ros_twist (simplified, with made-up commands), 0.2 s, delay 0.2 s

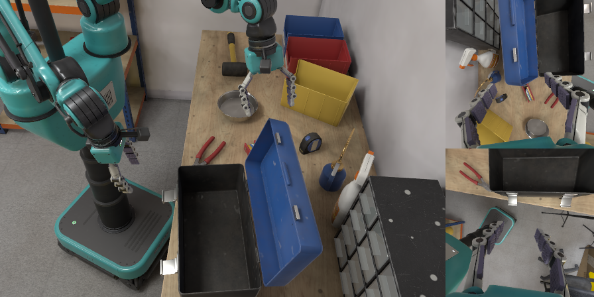R 475 -287 289, 10 18 -98, 37 -92 -13, 71. L 720 4 389, 30 -14 -94, -76 -63 -15, 102. Camera 909 -703 1046, -27 60 -76, 89 45 4

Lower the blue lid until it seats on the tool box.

right_twist: {linear: {x: 0.025, y: 0.069, z: -0.177}, angular: {x: 0.12, y: -0.06, z: 0.19}}
right_gripper: {position: 0.071}
left_twist: {linear: {x: 0.014, y: -0.001, z: -0.020}, angular: {x: 0.03, y: -0.04, z: -0.04}}
left_gripper: {position: 0.102}
